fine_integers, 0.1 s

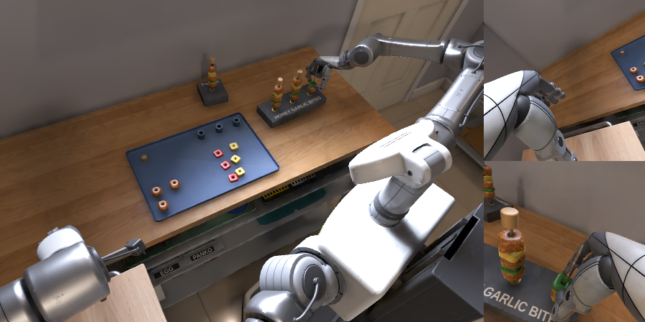R 549 -454 85, 7 32 -94, 98 -19 1, 12, tips 16 30 122, 18 71 123, 7 47 72, -11 45 65. L 359 504 324, 0 0 -100, -100 0 0, 104, tips 9 10 133, 25 -112 135, 6 -113 135, -11 -113 131. Camera 33 485 967, 39 -45 -80, -69 -72 6
54939,-45372,8450,-22444,-18529,-3845,1233,1634,3029,12217,1783,7055,12315,706,4709,7234,-1069,4461,6481,35935,50372,32434,22205,-22201,-18,10370,876,996,13308,2488,-11246,13485,649,-11257,13531,-1133,-11326,13128

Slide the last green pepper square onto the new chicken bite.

54933,-45380,8366,-22446,-18529,-3846,902,1634,3229,12217,1783,6955,12315,704,4710,7225,-1067,4411,6514,35943,50371,32434,22198,-22193,-21,10370,876,996,13308,2488,-11246,13485,649,-11257,13531,-1133,-11326,13128
